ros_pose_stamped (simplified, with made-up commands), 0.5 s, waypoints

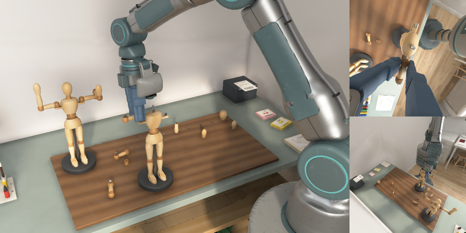R 459 344 277, -16 -3 -99, -96 -24 17, 18. Camera -488 466 844, 83 -20 -51, -23 -97 0
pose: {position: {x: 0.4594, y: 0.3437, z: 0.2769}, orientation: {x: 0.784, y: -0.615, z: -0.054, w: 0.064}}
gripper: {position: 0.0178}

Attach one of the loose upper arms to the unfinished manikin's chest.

pose: {position: {x: 0.4594, y: 0.3437, z: 0.2729}, orientation: {x: 0.789, y: -0.609, z: -0.056, w: 0.062}}
gripper: {position: 0.0148}
